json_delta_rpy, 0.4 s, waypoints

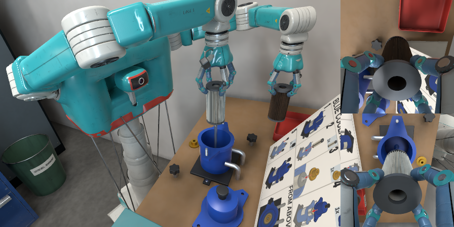R 401 104 323, -1 0 -100, -89 46 1, 50, tips 0 -32 122, 32 0 122, 0 32 122, -32 0 122. L 511 328 251, -1 0 -100, 45 89 0, 50, tips 0 31 122, 32 0 122, 0 -32 123, -31 0 122. Base. Camera 713 -342 596, -64 54 -54, 69 71 -12

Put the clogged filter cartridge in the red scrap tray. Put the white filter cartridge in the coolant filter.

{"right": {"position": {"x": -0.1, "y": 0.1, "z": -7.0}, "rotation": {"roll": 0.1, "pitch": -0.1, "yaw": -0.3}, "grip": 0.28, "thumb": {"thumb_x": 0.0, "thumb_y": 22.7, "thumb_z": -9.3}, "index": {"index_x": -33.0, "index_y": 0.0, "index_z": -15.5}, "middle": {"middle_x": 0.0, "middle_y": -33.1, "middle_z": -16.3}, "ring": {"ring_x": 31.7, "ring_y": 0.0, "ring_z": -15.2}}, "left": {"position": {"x": 50.0, "y": 106.4, "z": -62.7}, "rotation": {"roll": 0.4, "pitch": -0.1, "yaw": 0.0}, "grip": 0.28, "thumb": {"thumb_x": 0.0, "thumb_y": -22.3, "thumb_z": -9.5}, "index": {"index_x": -31.3, "index_y": 0.0, "index_z": -15.1}, "middle": {"middle_x": 0.0, "middle_y": 31.8, "middle_z": -15.6}, "ring": {"ring_x": 31.3, "ring_y": 0.0, "ring_z": -15.2}}}
